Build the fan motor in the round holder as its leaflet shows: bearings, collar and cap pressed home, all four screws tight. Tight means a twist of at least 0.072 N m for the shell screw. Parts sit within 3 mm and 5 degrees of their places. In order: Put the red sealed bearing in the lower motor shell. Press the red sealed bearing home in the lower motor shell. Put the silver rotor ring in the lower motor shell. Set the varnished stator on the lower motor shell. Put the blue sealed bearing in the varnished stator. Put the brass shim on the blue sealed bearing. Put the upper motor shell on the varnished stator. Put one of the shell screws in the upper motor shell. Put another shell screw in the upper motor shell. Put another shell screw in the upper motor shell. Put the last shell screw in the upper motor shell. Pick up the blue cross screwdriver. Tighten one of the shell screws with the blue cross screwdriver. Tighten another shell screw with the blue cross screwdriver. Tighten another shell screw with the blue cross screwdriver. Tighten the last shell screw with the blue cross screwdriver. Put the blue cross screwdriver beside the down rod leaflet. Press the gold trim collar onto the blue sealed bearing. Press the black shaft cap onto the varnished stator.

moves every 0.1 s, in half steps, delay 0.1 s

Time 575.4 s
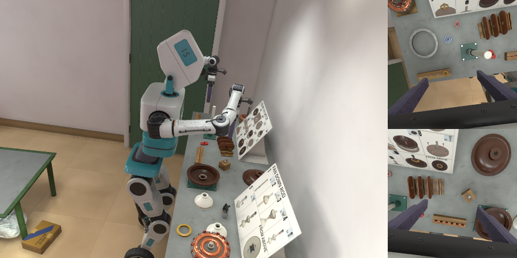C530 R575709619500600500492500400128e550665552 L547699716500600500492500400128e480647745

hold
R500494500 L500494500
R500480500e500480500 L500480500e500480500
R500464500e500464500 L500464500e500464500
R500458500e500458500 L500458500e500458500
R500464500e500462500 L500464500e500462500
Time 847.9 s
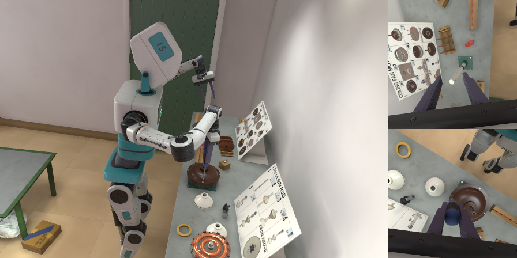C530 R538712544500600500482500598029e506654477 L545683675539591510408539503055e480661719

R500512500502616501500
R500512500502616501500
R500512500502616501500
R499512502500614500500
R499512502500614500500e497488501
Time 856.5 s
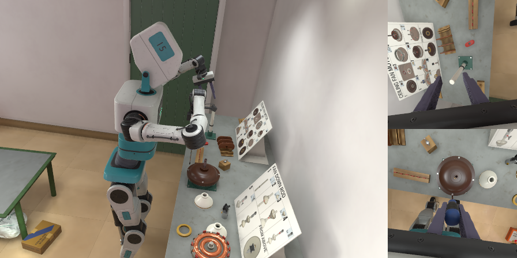C530 R519702566500600500494500400029e515649493 L545683675539591510408539503055e480660719

R496528500500484500500
R497532501500482500500
R500530500500482500500
R498526499
R498518499
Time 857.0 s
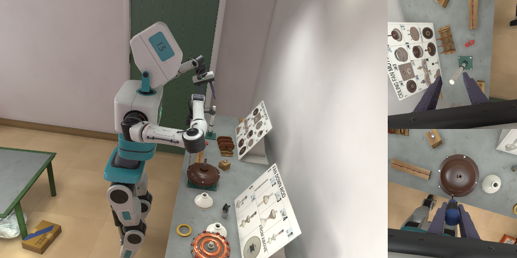C530 R519709567500600500508500400029e516653492 L545683675539591510408539503055e480660719

R500514500500500500500
R500514500500506500500
R500512500500546500500
R500512500500588500500
R501512498500606500500e494482495
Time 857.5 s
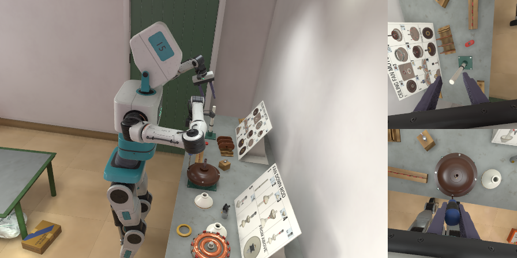C530 R519711566500600500485500401029e516654492 L545683675539591510408539503055e480660719

R501512498502610501500
R499512497502610501500
R498512499500610500500
R498512499500610500500e494482499
R498512499500612500500e493480497
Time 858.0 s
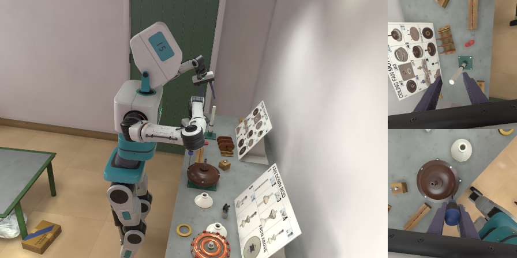C530 R519711566500600500408500461029e515649491 L545683675539591510408539503055e480661719

R498512499500612500500e495484497
R498512499500610500500e496486500
R498512499500610500500e494482499
R498512499500610500500e492480498
R498512499502610501500e493484501
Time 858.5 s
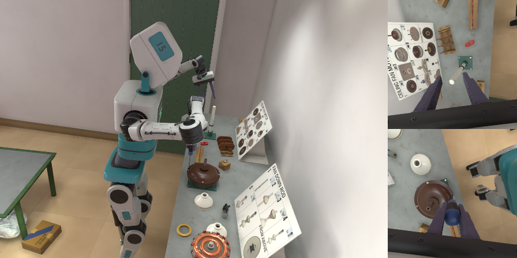C530 R518711566500600500420500560029e513643491 L545683675539591510408539503055e480660719

R498512499502610501500e493482501
R500512500499612502500e494478504
R499512502499612502500e494480504
R497512501500610500500e493480506
R497512501500610500500e491478505
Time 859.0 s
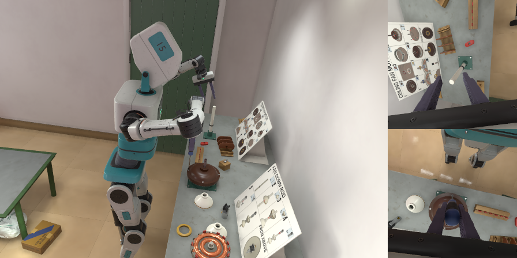C530 R518711566500600500510500599029e510637492 L545683675539591510408539503055e480660719

R500512500502610501500e490478507
R500512500501610503500e490478507
R500512500501612503500
R499512502500604500500
R499512502500564500500
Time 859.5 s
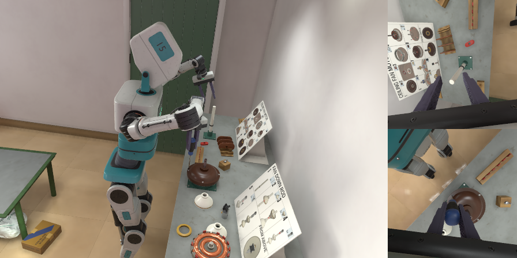C530 R519711567500600500590500543029e507630494 L545683675539591510408539503055e480661719

R500512500500524500500
hold
hold
R500498500
R500486500502498501500
R500482500502484501500
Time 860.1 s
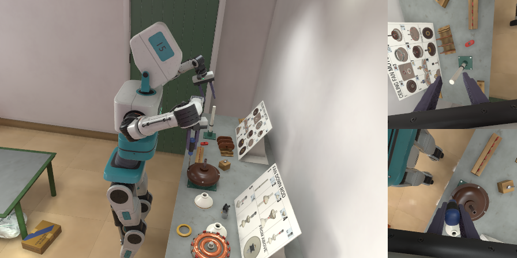C530 R518711567500600500597500525029e506627495 L545683675539591510408539503055e480661719

R498488499500466500500
R498496499497432501500
R500498500500400500500
R500500500500386500500e513528491
R499500497500384500500
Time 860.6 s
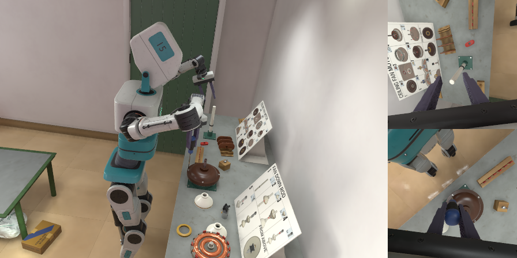C530 R518708567500600500573500568029e508631493 L545683675539591510408539503055e480660719

R500500500500382500500
R501500498500382500500
R501500498500384500500e509524495
R501500498500384500500
R500500500500382500500
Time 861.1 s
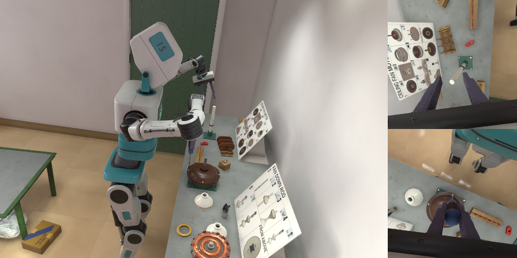C530 R518708566500600500472500596029e511639491 L545683675539591510408539503055e480661719

R500500500500382500500
R500500500500384500500e509522500
R503500499500384500500
R503500499500382500500
R502500501500382500500e507522503
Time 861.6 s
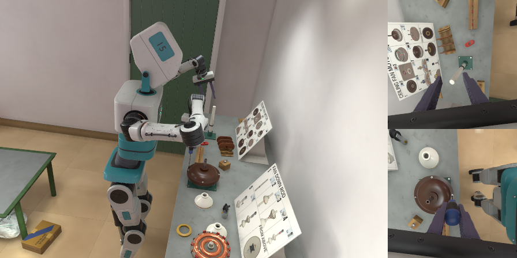C530 R519708566500600500402500518029e514646491 L545683675539591510408539503055e480660719

R502500501500384500500
R499500502499384502500
R499500502498382499500e508518506
R501500503500382500500
R500502500500384500500
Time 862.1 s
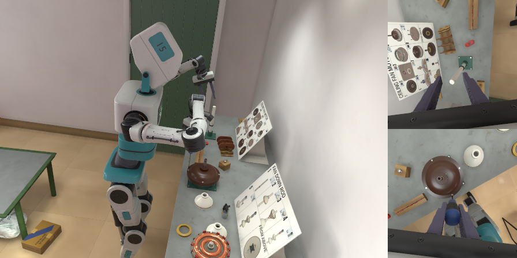C530 R519708566500600500440500420029e516652492 L545683675539591510408539503055e480661719

R500502500500390500500
R500506500500416500500e504510506
R500508500498448499500
R500510500498476499500
R500512500500492500500
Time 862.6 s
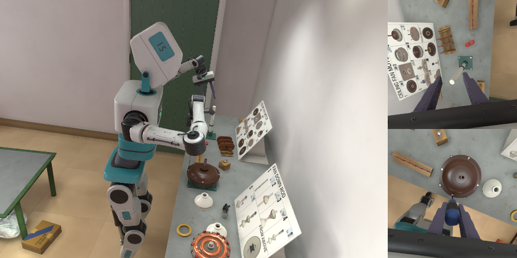C530 R519709566500600500521500402029e517656493 L545683675539591510408539503055e480660719

R500514500
R500512500500508500500
R500512500500550500500
R501512498500594500500
R499512497500614500500
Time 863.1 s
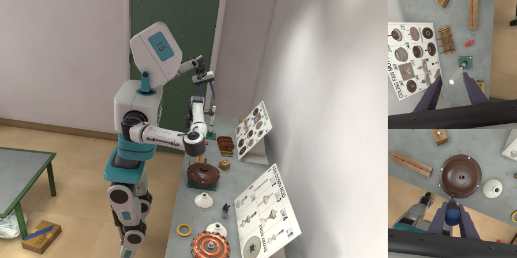C530 R519711567500600500510500400029e517657493 L545683675539591510408539503055e480660719

R499512497500616500500
R499512497500618500500e493484490
R499512497500618500500e493480492
R498512499500618500500e494486493
R498512499500618500500e495484497
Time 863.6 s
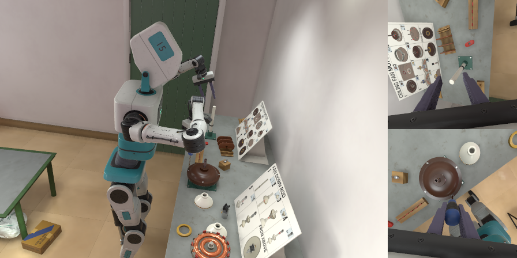C530 R519711566500600500417500444029e516652492 L545683675539591510408539503055e480660719

R498512499500618500500e495484497
R498512499500618500500e495484497
R498512499500618500500e495484497
R498512499500618500500e493480497
R498512499500618500500
